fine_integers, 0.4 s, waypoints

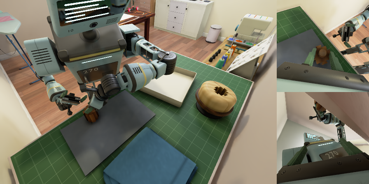R 187 -183 834, 44 57 69, 4 75 -66, 110. L 387 -119 904, -30 -59 -75, -90 45 1, 44. Base. Camera 856 -59 1416, -64 30 -71, 43 90 -1
18656,-18282,83353,-6933,4236,-2032,11000,38656,-11942,90354,13115,-21099,4838,4354,0,0,0

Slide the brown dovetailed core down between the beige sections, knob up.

18654,-18278,83352,-6929,4235,-2032,11000,38666,-11960,90341,13067,-21125,4825,354,11,-24,0
